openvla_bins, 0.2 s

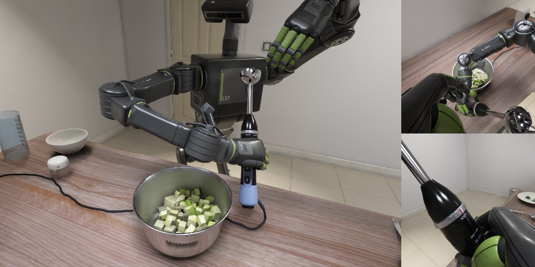R 142 67 662, 19 38 91, 98 -17 -13, 18, tips 18 29 123, 20 63 124, 5 60 124, -13 63 121, -26 66 108. L 201 -202 575, -24 62 74, 60 -51 62, 80, tips 15 1 124, 21 -94 126, 4 -94 125, -13 -95 122, -27 -92 108. Camera 1371, 3 -90 -43

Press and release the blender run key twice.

121 132 132 109 109 120 9 127 128 128 128 128 128 128 128 128 128 127 128 128 128 128 128 149 130 136 123 129 212 128 128 128 128 128 128 128 128 128 128 128 128 128 128 128
